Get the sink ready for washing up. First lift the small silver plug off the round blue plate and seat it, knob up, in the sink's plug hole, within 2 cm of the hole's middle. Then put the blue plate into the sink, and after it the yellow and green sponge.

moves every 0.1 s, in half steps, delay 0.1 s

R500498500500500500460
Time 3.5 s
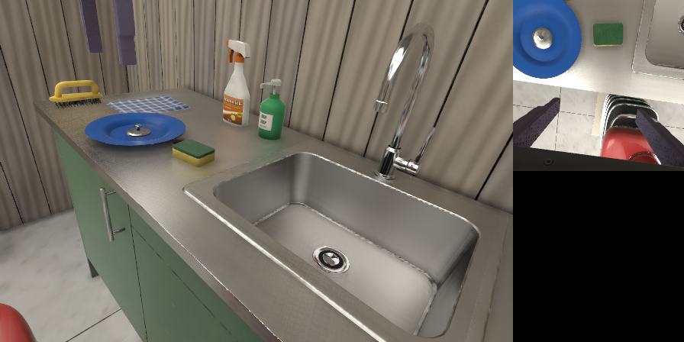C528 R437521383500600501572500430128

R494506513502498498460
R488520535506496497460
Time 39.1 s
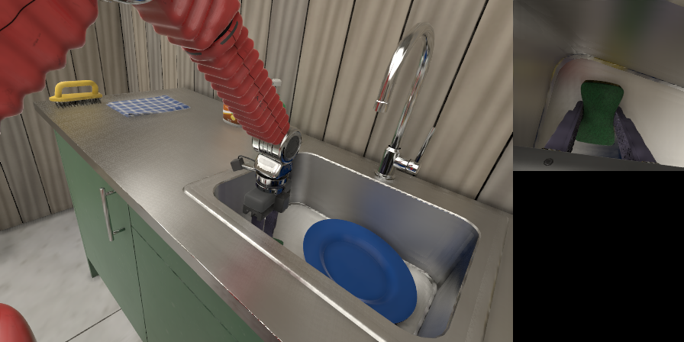C528 R516623379500600500556500583055

hold
hold
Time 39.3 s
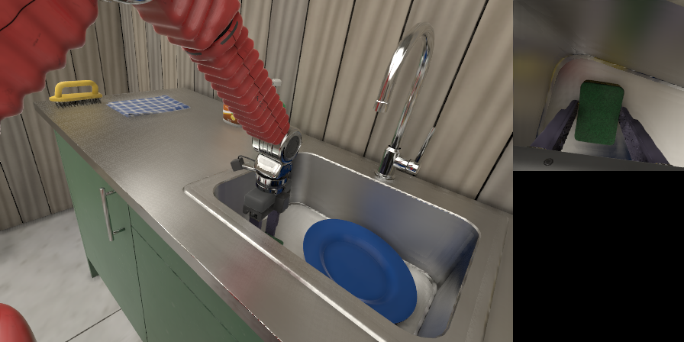C528 R516623379500600500556500583073

hold
hold
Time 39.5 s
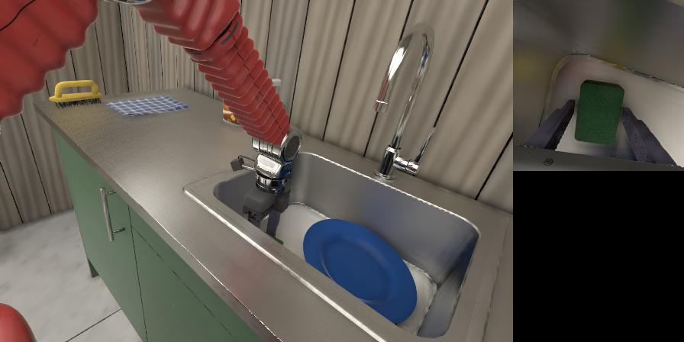C528 R516623379500600500556500583080

R498492498
R500470500
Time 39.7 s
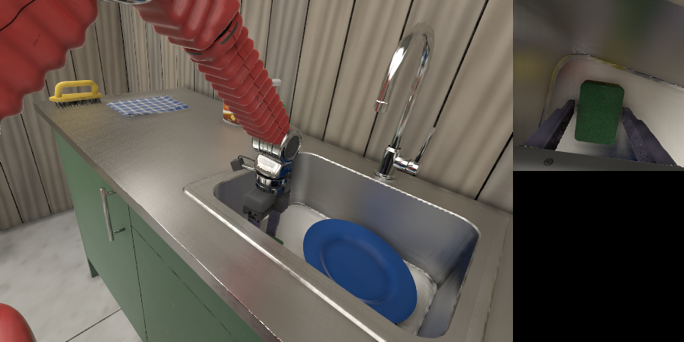C528 R516623379500600500556500583080

R500442500
R500414500
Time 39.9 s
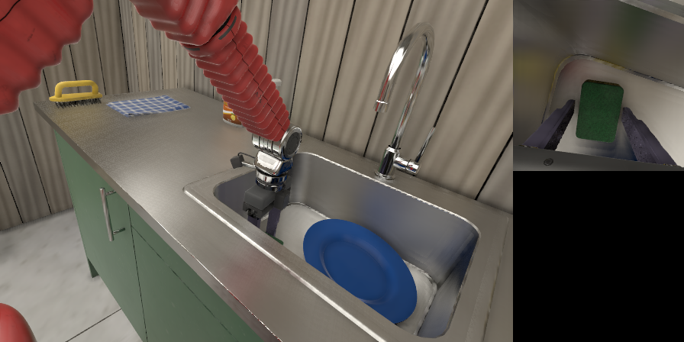C528 R516619379500600500556500583080

R500398500
R500388500
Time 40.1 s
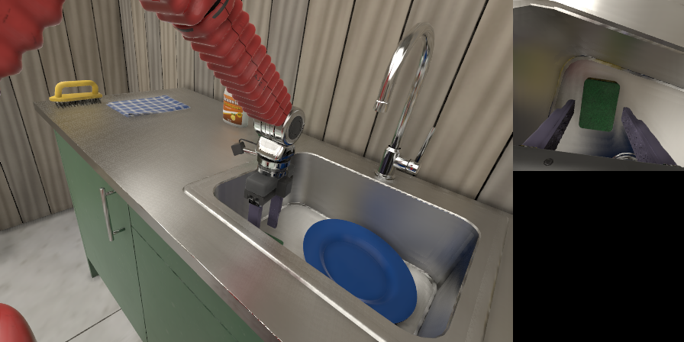C528 R516610379500600500556500583080

R500388500
R498388498
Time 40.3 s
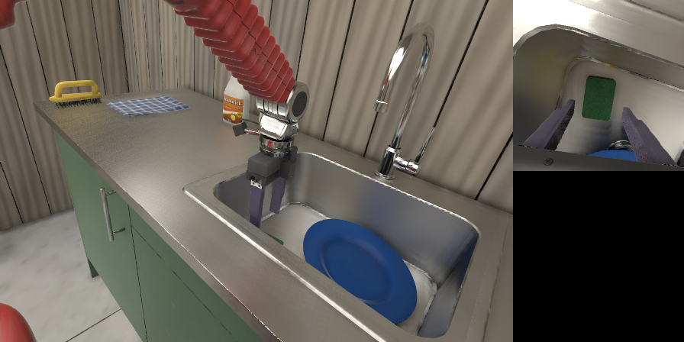C528 R516599379500600500556500583080

R493388497
R484390491
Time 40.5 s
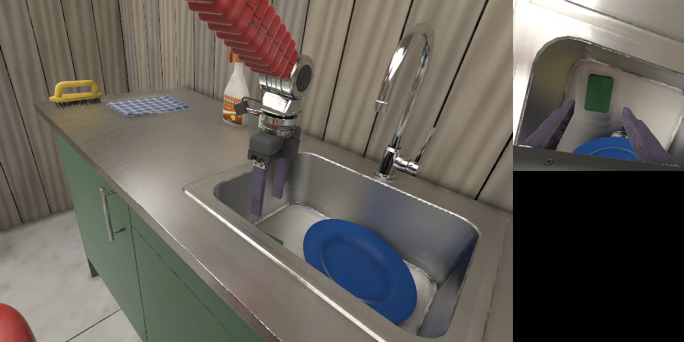C528 R516588379500600500556500583080

R475394486
R466404480
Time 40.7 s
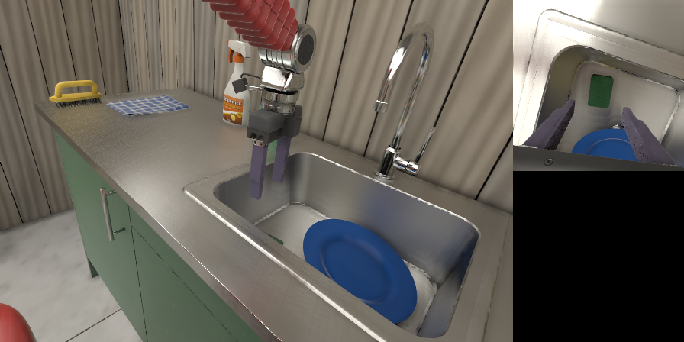C528 R513574377500600500556500583080

R461416479
R464438480
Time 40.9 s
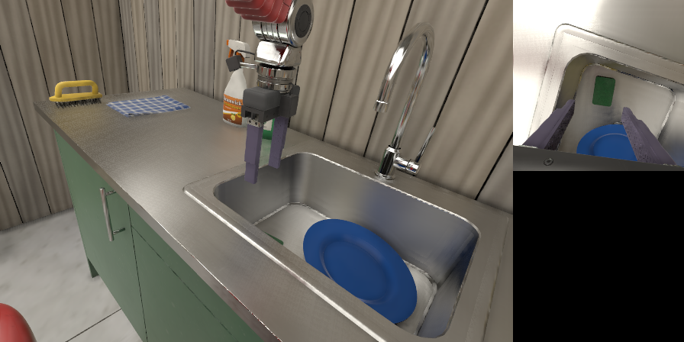C528 R510567376500600500556500583080

R473458485
R486478492
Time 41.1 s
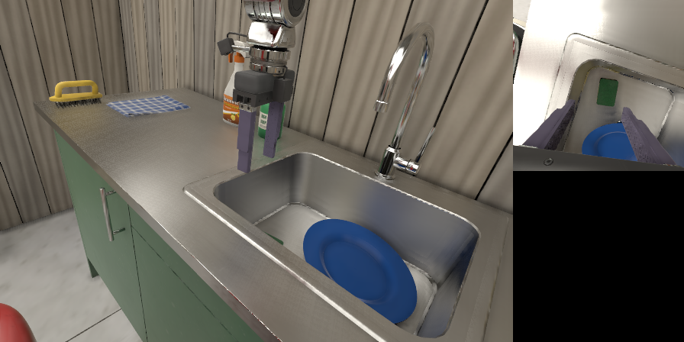C528 R506561374500600500556500583080

hold
hold
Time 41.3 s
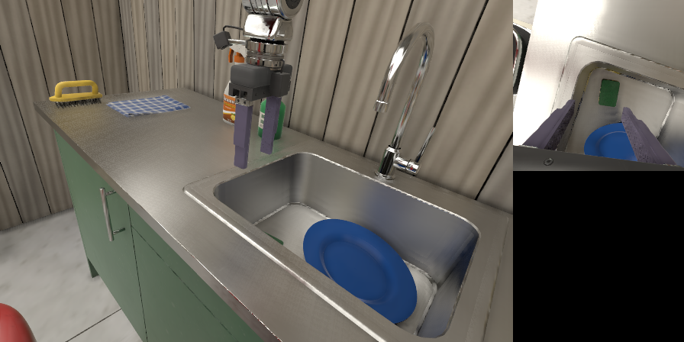C528 R506560373500600500556500583080

hold
hold
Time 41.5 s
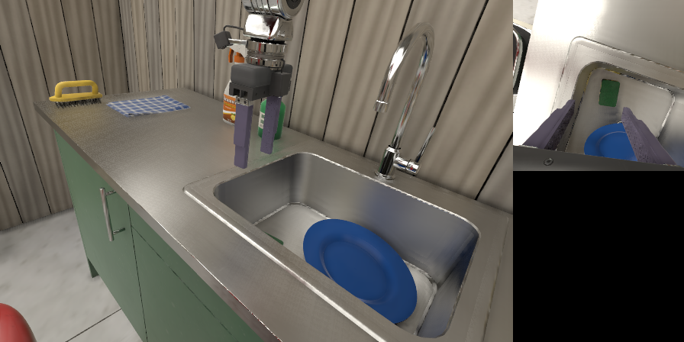C528 R506560373500600500556500583080

hold
R498498498
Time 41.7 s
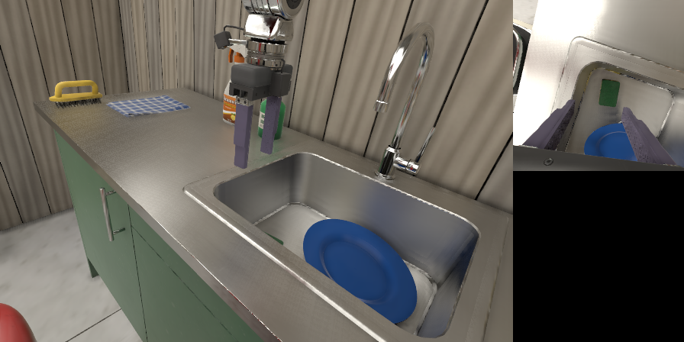C528 R506560373500600500556500583080

hold
hold
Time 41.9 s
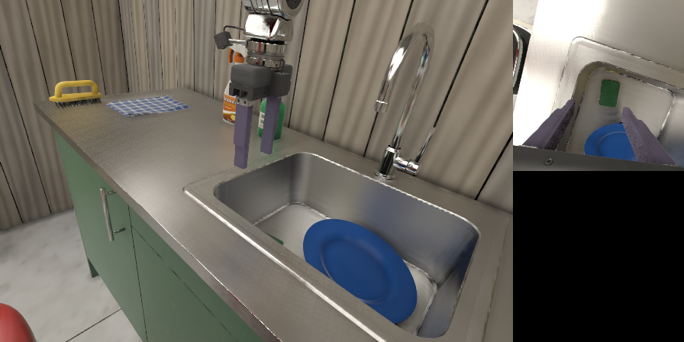C528 R506560373500600500556500583080

hold
hold
